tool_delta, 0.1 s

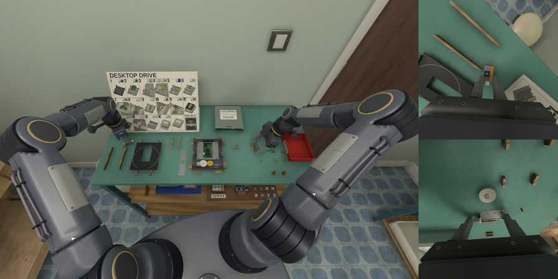R 239 700 465, -44 90 0, 1 0 -100, 72. L -411 684 488, -1 100 0, -57 0 82, 19. Base. Head -15 54. Camera 724, 0 82 58, 100 0 0

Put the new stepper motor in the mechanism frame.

R500500500500501500460 L500500500 B500500500
